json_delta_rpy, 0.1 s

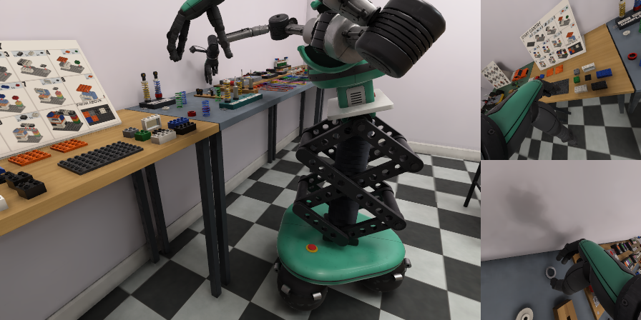R 713 -378 848, 0 0 -100, 54 -84 0, 39, tips 15 20 125, 24 74 125, 6 74 126, -10 41 66, -22 39 60. L 362 432 1021, -1 -1 -100, -98 -19 1, 96, tips 15 12 123, 21 -106 124, 4 -106 125, -13 -107 122, -28 -104 102. Base. Camera 90 1010 1042, 28 -87 -41, -95 -30 -3

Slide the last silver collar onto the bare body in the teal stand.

{"right": {"position": {"x": 0.3, "y": 0.5, "z": -8.0}}}
